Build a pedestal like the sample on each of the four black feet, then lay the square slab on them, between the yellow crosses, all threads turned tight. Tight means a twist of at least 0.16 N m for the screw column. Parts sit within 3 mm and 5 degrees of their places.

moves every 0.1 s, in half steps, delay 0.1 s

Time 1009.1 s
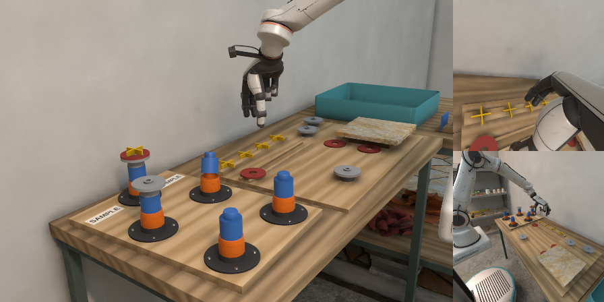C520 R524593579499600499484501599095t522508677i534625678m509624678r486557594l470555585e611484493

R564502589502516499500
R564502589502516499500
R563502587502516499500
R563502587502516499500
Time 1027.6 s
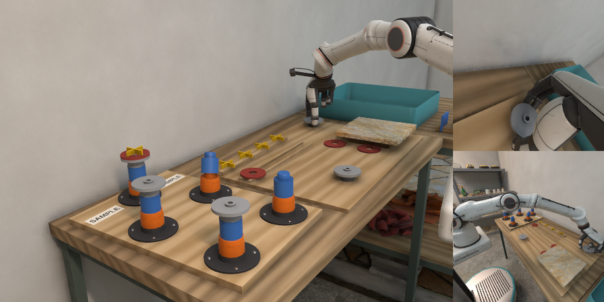C520 R583626676500600500509500600072t521518677i534613678m509611678r486557594l469556584e619537548

Rt500504500i500495500m500494500
Rt500499500i500494500m500500499
Ri500494500
Rt500503499i500499499m500497499
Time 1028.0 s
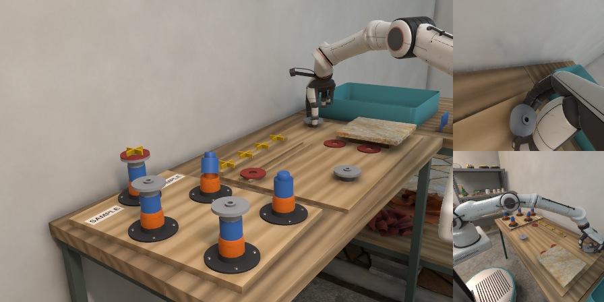C520 R583626676500600500509500600068t522518677i534607678m509608678r486557594l469556584e619537548

Rt500508499i499499499m500495499r500500498l501500498
Rt501511499i499498499m500494499r500500496l501501496
Rr500500496
R501492497r500500496l501501496
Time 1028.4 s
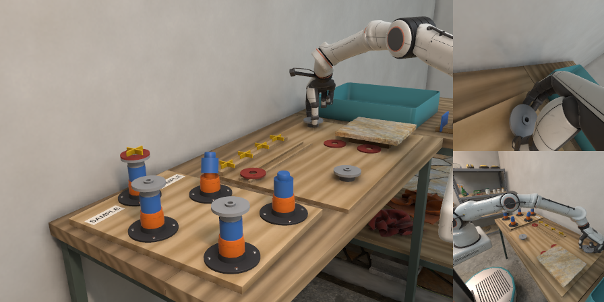C520 R583626676500600500509500600066t522519676i533607678m509607678r486557591l470557582e619537548

R501472497t500508500r500500496l501501497
R500448496r500500496l501501497
R496424491500498500500r500501496l500501497
R491414482500496500500r500501496l500501497
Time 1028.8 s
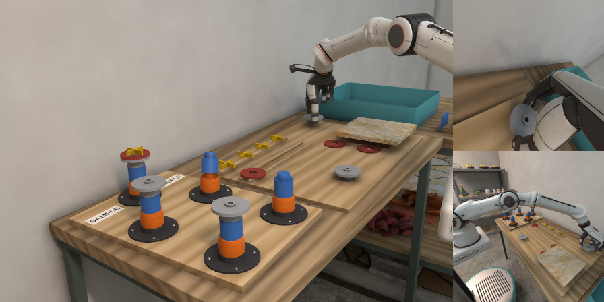C520 R583619676500600500509500600066t522519677i533607678m509607678r486557586l470558578e619532546

R478408464500494500500
R467416443500490500500r499501496l500501497
R454436425500488500500
R449456414497490499500
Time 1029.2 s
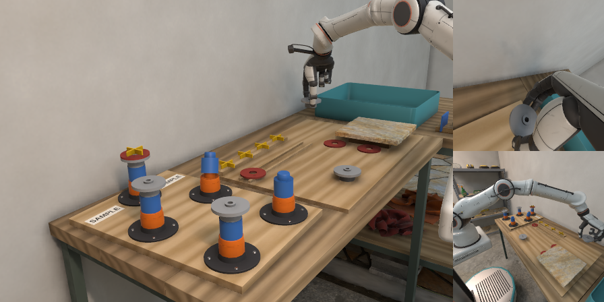C520 R577601667500600501503499600066t522519677i533607678m509607678r486558582l469559574e619514537

R444474409497490499500r500502498l500500499
R443484408497490499500
R442490406497490499500
R442490406498488501500
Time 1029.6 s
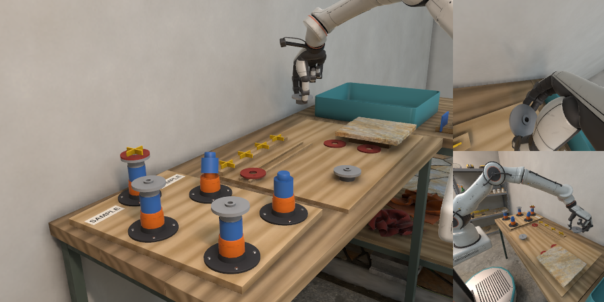C520 R564596648500600501496499600066t522519677i533607678m509607678r486560580l469559573e617500525

R442492406498488501500
R441490404497490499500
R441492404497490499500
R443492408498488501500
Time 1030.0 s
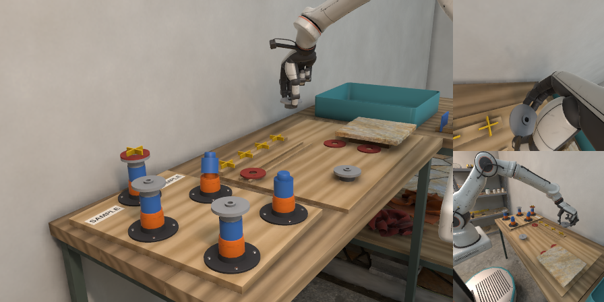C520 R551594627500600501487499599066t522519677i533607678m509607678r486560580l469559573e615492514

R441492407496488502500
R441490407497490499500
R442492406497490499500
R442492406498488501500
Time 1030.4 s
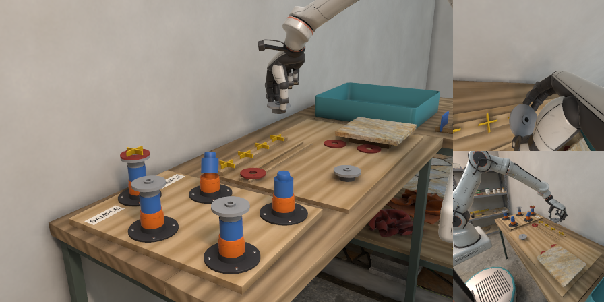C520 R538593607500600501479499598066t522519677i533607678m509607678r486560580l469559573e614487504

R443492408498488501500
R444492409498490501500
R443490408498490501500
R442492406497488499500
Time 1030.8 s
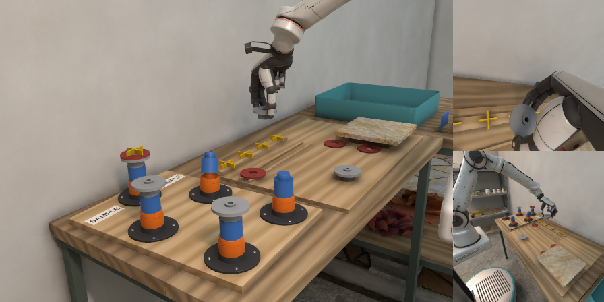C520 R525591587500600501472499596066t522519677i533607678m509607678r486560580l469559573e613484495

R441490407497488499500
R442492406498490501500
R444492409498490501500
R446492409498488501500t499508499i500497500r499501499
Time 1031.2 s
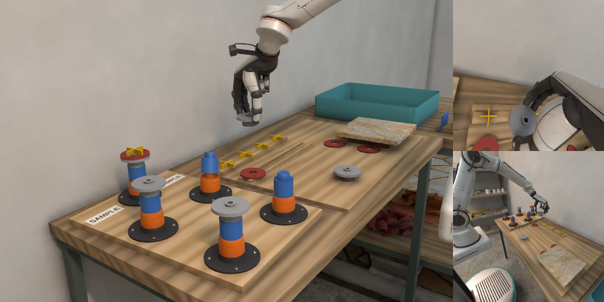C520 R512590567500600501464499593066t522519677i533607678m509606678r486560580l469559573e610483488

R443490408498488501500
R442492406498490501500
R444494409497490499500
R443498408497488499500
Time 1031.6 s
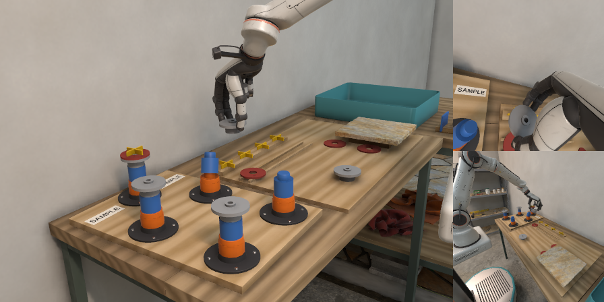C520 R499588547500600501457499590066t521519677i534607678m509606678r485561579l469559572e606483483

R446508413498488501500
R452518421498490501500
R467528447
R482534469
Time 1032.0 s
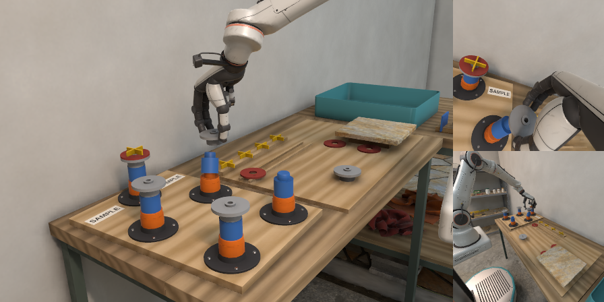C520 R488591528501600501450500586066t521519677i534607678m509606678r485561579l469559572e600486478

R495522489497498504500
R501506497
R504500503498500501500
hold
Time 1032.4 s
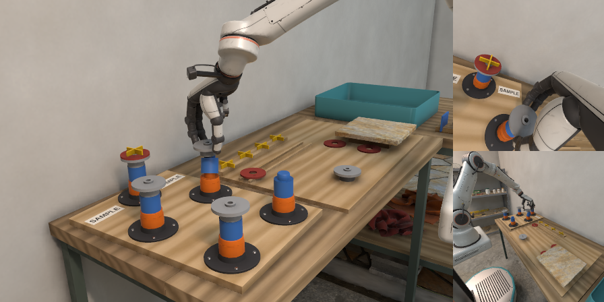C520 R486595526500600500449500586066t521519677i534607678m509606678r485561579l469559572e599487478

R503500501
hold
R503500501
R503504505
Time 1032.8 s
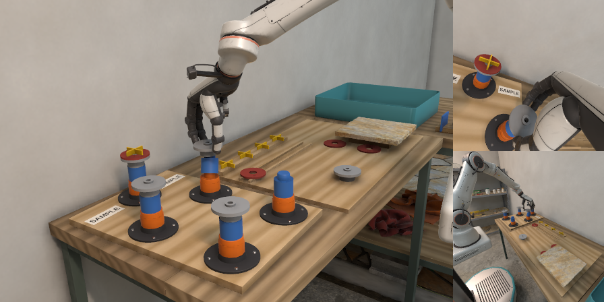C520 R486595526500600500449500586066t521519677i534607678m509606678r485561579l469559572e599487478

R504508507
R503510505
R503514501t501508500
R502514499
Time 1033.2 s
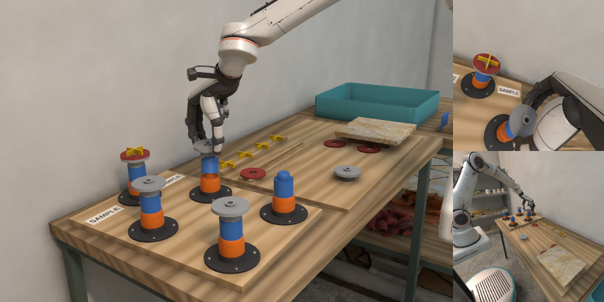C520 R486597527500600500449500586065t521520677i534607678m509606677r485561579l469559572e598488479

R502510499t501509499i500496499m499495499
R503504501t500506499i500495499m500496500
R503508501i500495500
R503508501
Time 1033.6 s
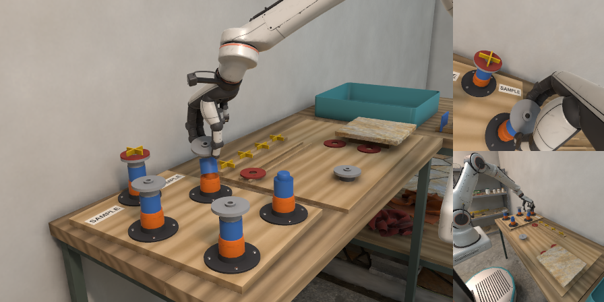C520 R486600527500600500449500586054t521526676i534603677m509601677r485561579l469559572e597488479

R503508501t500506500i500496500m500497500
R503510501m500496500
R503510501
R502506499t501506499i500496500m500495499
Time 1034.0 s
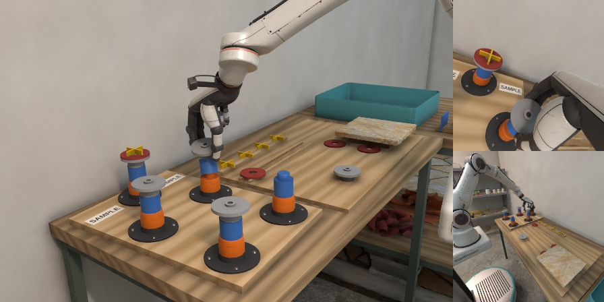C520 R486602527500600500449500586050t521528676i534601678m509598677r485561579l469559572e596489479

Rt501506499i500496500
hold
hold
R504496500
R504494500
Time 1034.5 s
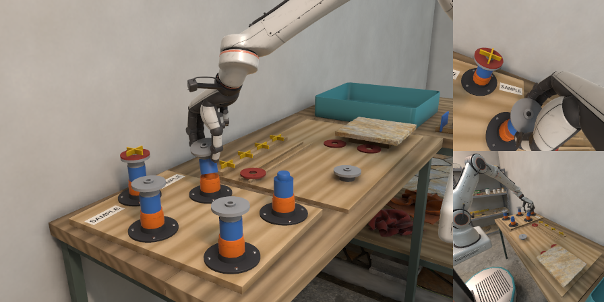C520 R486602527500600500449500586049t522529676i534600678m509598677r485561579l469559572e596489479

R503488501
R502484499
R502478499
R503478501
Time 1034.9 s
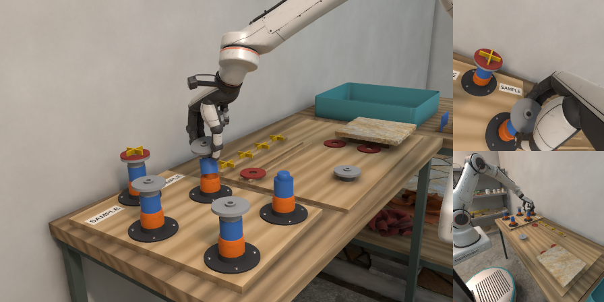C520 R486600527500600500449500586049t522529676i534600678m509597677r485561579l469559572e597488479

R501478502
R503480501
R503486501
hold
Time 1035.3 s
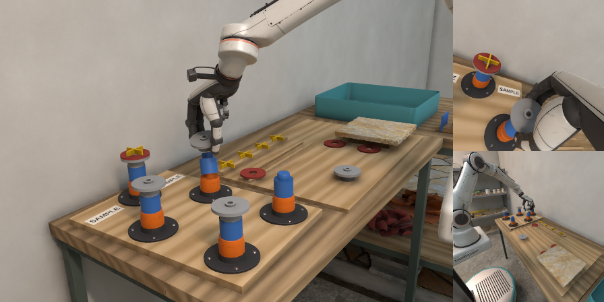C520 R486596527500600500449500586049t522529676i534600678m509597677r485561579l469559572e598487479

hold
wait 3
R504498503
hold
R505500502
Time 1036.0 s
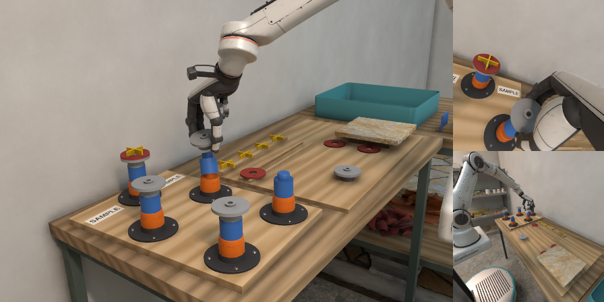C520 R486596527500600500449500586049t522529676i534600678m509597677r485561579l469559572e598487479

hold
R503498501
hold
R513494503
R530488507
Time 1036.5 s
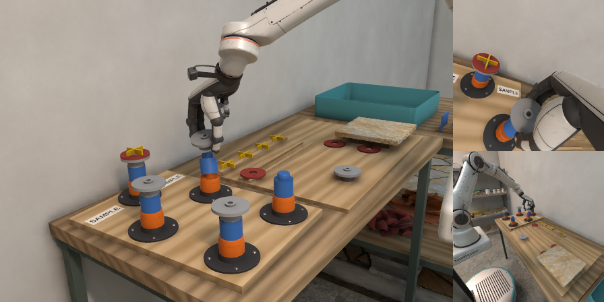C520 R486596527500600500449500586049t522529676i534600678m509597677r485561579l469559572e599487479

R556492515501504502500
R580510521500510500500
R596528526500516500500
R598538527500516500500
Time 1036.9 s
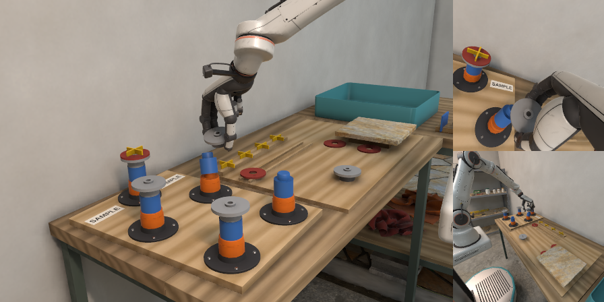C520 R500597531499600500454500589049t522529676i534600678m509597677r485561579l469559572e608481479

R598544527499516498500
R600546526499516498500
R597546526501516497500
R596548524501516497500
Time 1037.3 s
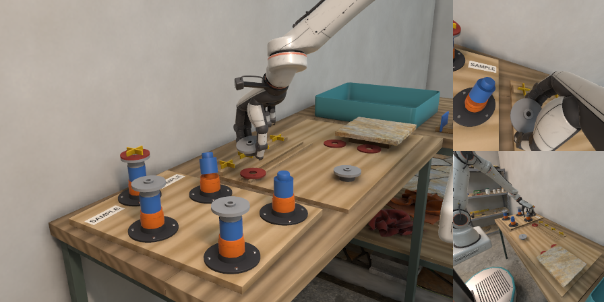C520 R521607536499600500465500594049t522529676i534600678m509597677r485561579l469559572e615478479

R595554525501518497500
R585558523500516500500
R566554516500512500500
R547552510
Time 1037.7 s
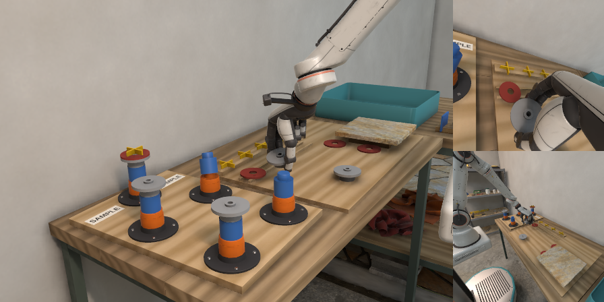C520 R540619541499600499476500597049t522529676i534600678m509597677r485561579l469559572e617478482

R525538505501502497500
hold
R503502501
hold
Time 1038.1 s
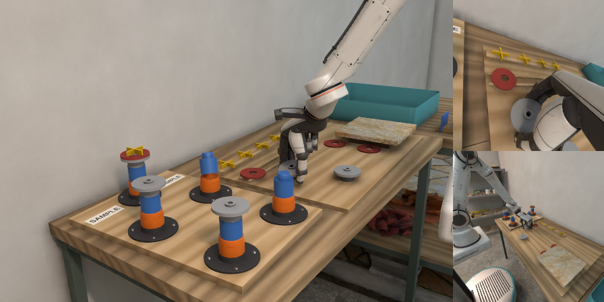C520 R545625542500600499478500597049t522529676i534600678m509597677r485561579l469559572e614479484

R502498499
R502498499
R502502499
R502506499
R500508500
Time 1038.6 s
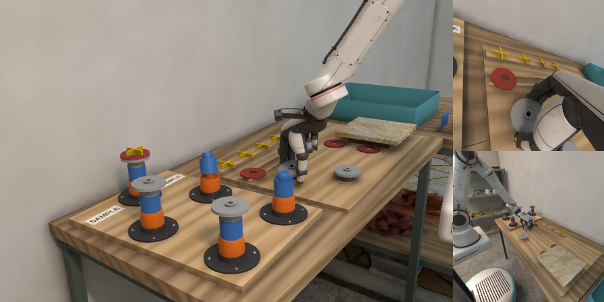C520 R545626542500600500478500597049t522529676i534600678m509597677r485561579l469559572e614480484

R501506502
R503504501
R502504499
R502504499
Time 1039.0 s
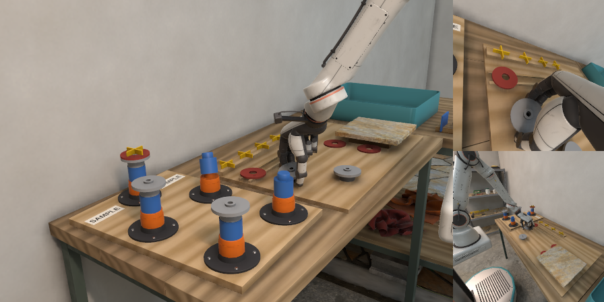C520 R545628543500600500478500597049t522529676i534600678m509597677r485561579l469559572e612480484

R502504499
hold
R502498499
hold
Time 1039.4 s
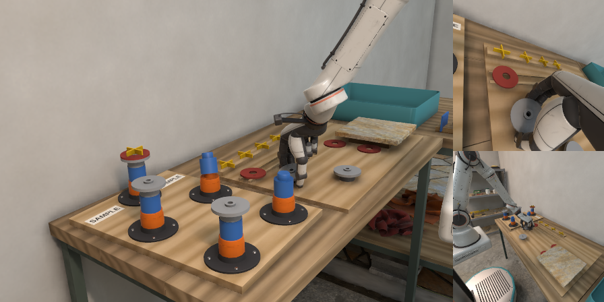C520 R545628542500600500478500597049t522529676i534600678m509597677r485561579l469559572e612481485

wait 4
Rt501505500m500496499
Rt500502500i500498500m500498500
R503496501t500500499i500501500m500501500
Rt500499500
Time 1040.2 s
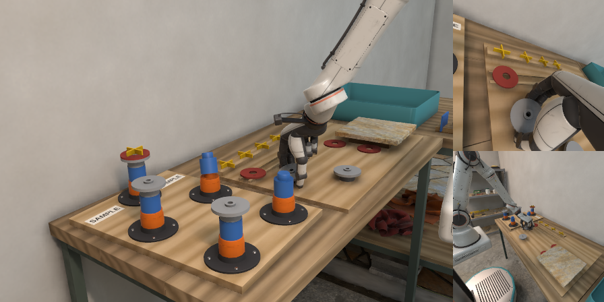C520 R545628542500600500478500597050t522527676i534600678m509597677r485561579l469559572e612480484

R502498499t500499500i500502500m500502500
Rt500498500i500503500m500503500
Rt500497500i500504500m500504500
Rt500490500i500511500m500513500r500498506l501497504
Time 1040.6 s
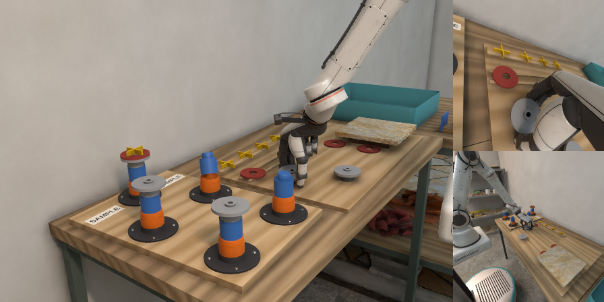C520 R545628542500600500478500597056t522525676i534604678m509601677r485561579l469559572e612480484

Rt500485501i499516500m500518501r500498505l500498504
Rt500483501i499518500m500521501r500497510l501497508
Rt500490500l501499505
Rt500497500r500500505l501500503
